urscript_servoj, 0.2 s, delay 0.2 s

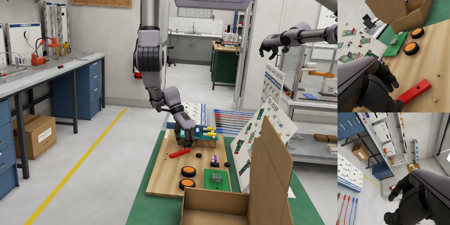R joints -40 58 134 19 -16 -14, 399 -310 432, 64 -6 -77, 46 83 32, 12, tips 15 27 124, 22 65 126, 5 43 74, -11 40 66, -27 38 59. L joints -25 -5 77 -157 81 37, 74 60 63, -3 -2 -100, 67 74 -3, 24, tips 15 -27 124, 22 -66 125, 5 -66 125, -11 -40 66, -27 -37 59. Torso joints 789. Base. Camera -1119 29 597, 95 8 -31, 10 -99 6
servoj([-0.6927, 1.0038, 2.3430, 0.3336, -0.2859, -0.2358]) # right
rq_move(223) # right
set_thumb([0.015, 0.027, 0.124]) # right
set_index([0.022, 0.065, 0.126]) # right
set_middle([0.005, 0.043, 0.074]) # right
set_ring([-0.011, 0.040, 0.066]) # right
set_little([-0.027, 0.038, 0.059]) # right
servoj([-0.4445, -0.0816, 1.3439, -2.7362, 1.4117, 0.6446]) # left
rq_move(192) # left
set_thumb([0.015, -0.027, 0.124]) # left
set_index([0.022, -0.066, 0.125]) # left
set_middle([0.005, -0.066, 0.125]) # left
set_ring([-0.011, -0.040, 0.066]) # left
set_little([-0.027, -0.037, 0.059]) # left
set_torso([0.789])
set_base([0.000, 0.000, 0.0000])

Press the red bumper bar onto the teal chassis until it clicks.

servoj([-0.6929, 1.0046, 2.3426, 0.3317, -0.2851, -0.2334]) # right
servoj([-0.4084, -0.0569, 1.1982, -2.7002, 1.3129, 0.5928]) # left
set_ring([-0.011, -0.040, 0.065]) # left
